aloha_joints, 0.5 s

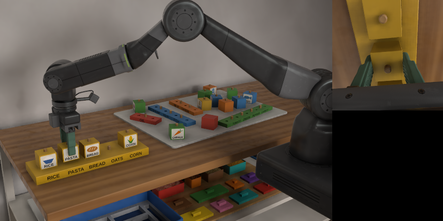R joints -58 70 38 0 72 148, 493 574 64, -1 0 -100, -100 0 1, 43. Torso joints 531. Base. Camera -518 902 541, 79 -52 -33, -55 -83 1
[-1.012, 1.218, 0.661, 0.007, 1.262, 2.580, 0.39, 0.531, 0.000, 0.000, 0.000]

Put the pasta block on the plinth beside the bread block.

[-1.013, 1.225, 0.663, 0.005, 1.253, 2.581, 0.53, 0.531, 0.000, 0.000, 0.000]
